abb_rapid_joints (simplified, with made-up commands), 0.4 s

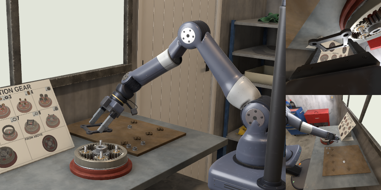R joints -6 51 72 54 44 87, 656 190 108, 31 60 -74, -89 45 0, 93. Torso joints 542. Base. Camera -532 1414 673, 60 -76 -25, -78 -62 2
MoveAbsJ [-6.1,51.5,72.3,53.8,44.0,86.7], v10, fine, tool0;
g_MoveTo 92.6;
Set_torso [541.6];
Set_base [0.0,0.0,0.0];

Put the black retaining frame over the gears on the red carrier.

MoveAbsJ [-12.6,47.0,78.2,53.6,50.2,78.4], v300, fine, tool0;
g_MoveTo 82.9;
